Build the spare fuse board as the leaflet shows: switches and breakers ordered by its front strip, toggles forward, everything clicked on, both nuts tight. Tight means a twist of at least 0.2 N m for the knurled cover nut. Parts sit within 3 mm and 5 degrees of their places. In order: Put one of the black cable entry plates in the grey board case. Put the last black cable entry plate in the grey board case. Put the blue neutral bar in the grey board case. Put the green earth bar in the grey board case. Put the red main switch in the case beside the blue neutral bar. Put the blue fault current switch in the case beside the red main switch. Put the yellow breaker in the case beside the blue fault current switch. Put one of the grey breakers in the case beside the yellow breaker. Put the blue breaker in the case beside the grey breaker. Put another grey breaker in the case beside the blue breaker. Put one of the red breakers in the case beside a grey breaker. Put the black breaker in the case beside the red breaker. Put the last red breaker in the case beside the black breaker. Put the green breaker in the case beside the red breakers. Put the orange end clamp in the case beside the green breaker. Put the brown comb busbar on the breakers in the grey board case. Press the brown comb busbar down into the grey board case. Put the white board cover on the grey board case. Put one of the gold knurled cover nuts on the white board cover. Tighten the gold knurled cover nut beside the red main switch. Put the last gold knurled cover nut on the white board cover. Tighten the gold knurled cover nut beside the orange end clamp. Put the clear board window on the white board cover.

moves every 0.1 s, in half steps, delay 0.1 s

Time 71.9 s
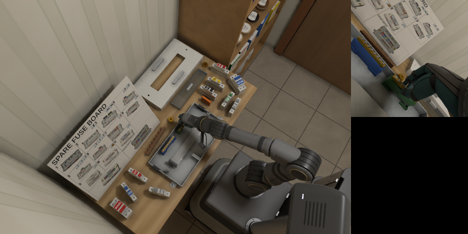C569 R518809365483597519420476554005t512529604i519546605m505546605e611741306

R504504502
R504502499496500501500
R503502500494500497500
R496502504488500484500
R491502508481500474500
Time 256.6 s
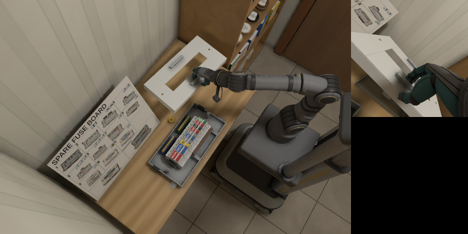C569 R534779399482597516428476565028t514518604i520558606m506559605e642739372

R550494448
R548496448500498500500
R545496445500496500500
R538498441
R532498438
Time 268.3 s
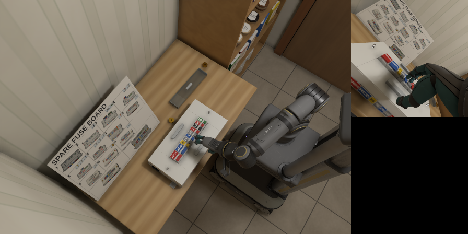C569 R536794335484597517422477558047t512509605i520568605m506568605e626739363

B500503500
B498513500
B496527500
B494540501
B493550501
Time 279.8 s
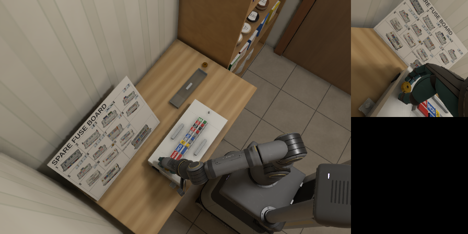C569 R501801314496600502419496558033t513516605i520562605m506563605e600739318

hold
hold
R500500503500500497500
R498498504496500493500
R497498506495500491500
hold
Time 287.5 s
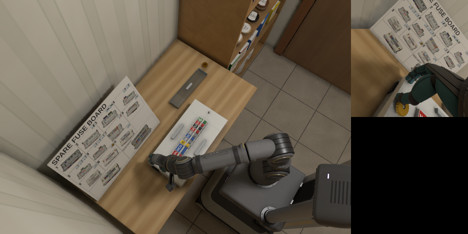C569 R492801318500600499419500558037t519515604i520564605m506565605e591741319

R546500526t490499500
R548502499t490494501
R529502473t492492501
R506500459t498494501
R482500457t501496500
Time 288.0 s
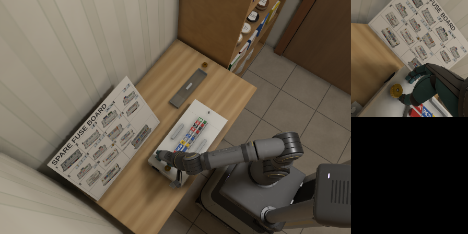C569 R499802320500600500419500558036t509516604i520564605m506565605e598740320

R468500462t503497500
R458500481t506499500
R456500505t508504501
R472500531t507507501
R494500546t504509500
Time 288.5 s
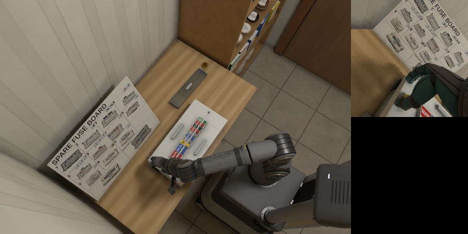C569 R493802315500600500419501558045t513507605i520564605m506565605e592741319

R516498550t501508500
R533498545t497507499
R543500529
R547502503t488497500
R531502474t489492501
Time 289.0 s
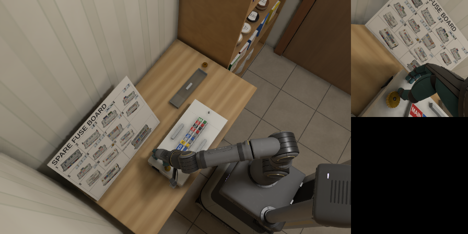C569 R496801322500600500419500559028t519524603i520564605m506565605e595740320

R509502457t492489501
R485500451t496489501
R469500458t500490501
R458500478t506494501
R455500504t509500501
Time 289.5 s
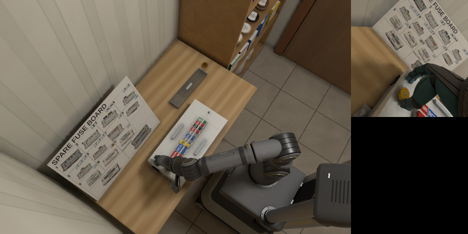C569 R496802315500600500419500558045t504506604i520564605m506565605e594741319

R470500530t509505501
R491500546t507508501
R515500552t503511500
R533500548t498511500
R543502532t494511500
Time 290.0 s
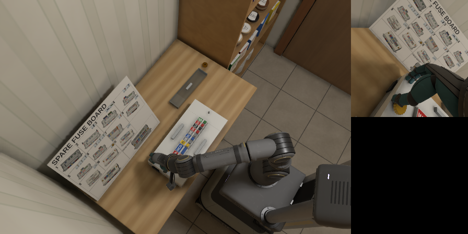C569 R493802319500600499419500558044t525508604i520564605m506565605e592741320

R549502515t488509500
R546502509t482506501
R541502506t477501502
R527502488t473495503
R515502472t469491503
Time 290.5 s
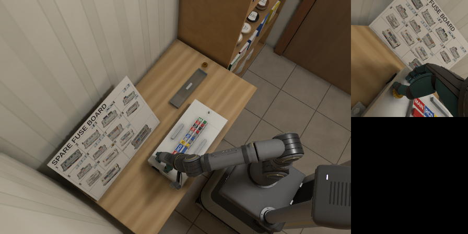C569 R499801319499600499419500559027t537524601i520564605m506565605e599739319

R507508472t467491502
R498514480t474493499
Rt490497499
Rt504498501
Rt510500501
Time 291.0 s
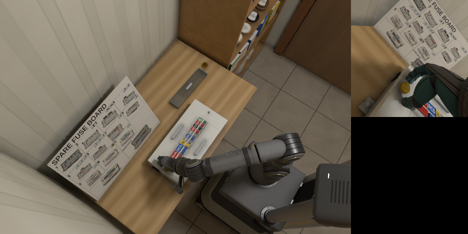C569 R500802315500600500419500559038t503514603i520564605m506565605e599739319

hold
R500500503
R491500508
R481500512
R470500500501500501500
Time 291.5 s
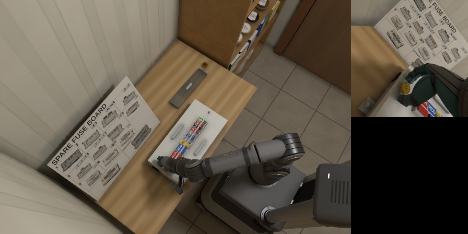C569 R500802315500600500419500558038t512514604i520564605m506565605e598739319

R462498488
R456500494
R457500512500500500500t501503500
R473500533t501504500
R495498545
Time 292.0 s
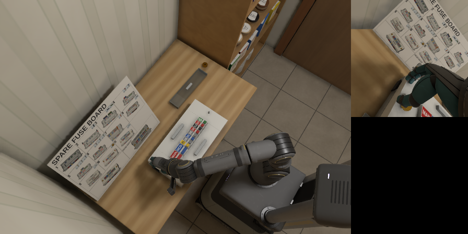C569 R492802315500600500419500558039t514512604i520564605m506565605e592741319

R518498549
R532500549t495502500
R531500542t491499501
R527502529t489494501
R532500503t493493501
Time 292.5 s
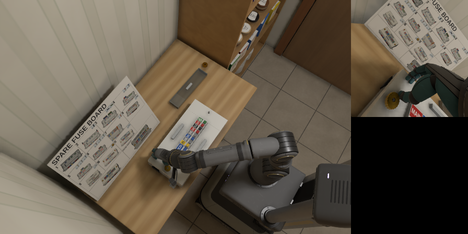C569 R495802323500600500419500559033t514518604i520564605m506565605e594740320

R542500481t499497500
R535500455t502498500
R517500441
R502500452t502500500
hold
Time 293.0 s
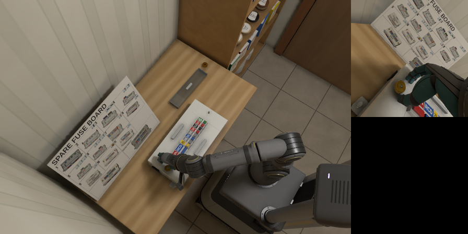C569 R501802317500600500419500558038t512514605i520564605m506565605e599739319

hold
R500498497
hold
hold
R491500508
R481500512
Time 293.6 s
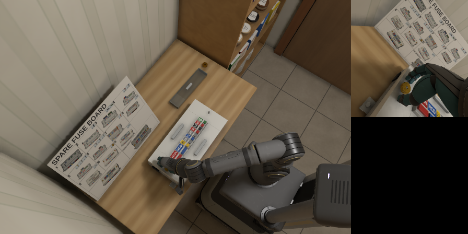C569 R500802315500600500419500558038t512514605i520564605m506565605e598739319

R470500503
R462498491
R458500495
R456500511
R473500530t500504499
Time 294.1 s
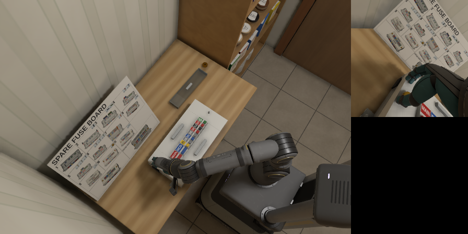C569 R493802315500600500419500558040t513512605i520564605m506565605e591741319

R495498545t500504499
R518498549t499503499
R532500549
R531500542t491499500
R527502529t490494501
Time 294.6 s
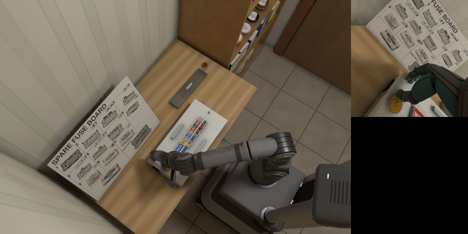C569 R494802322500600500419500559031t518521603i520564605m506565605e593741320

R532500503t493493501
R542500481t499497501
R535498455t502498500
R517498441
R502500452t502500500
